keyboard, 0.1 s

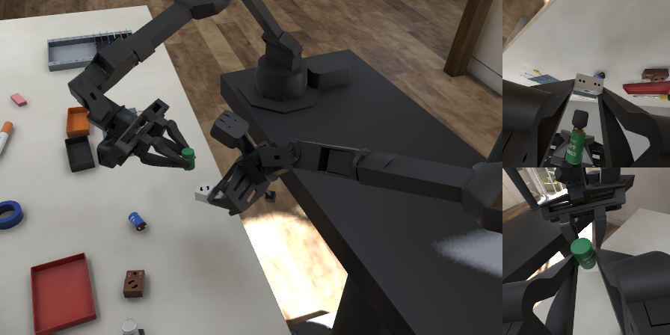R -97 505 583, 83 47 -29, -31 -5 -95, 20. L -46 566 566, -67 69 28, -41 -3 -91, 29. Camera 669, 2 66 75, 100 -3 0

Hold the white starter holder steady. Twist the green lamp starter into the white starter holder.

R> d3 f1 s1 x10 L> x10
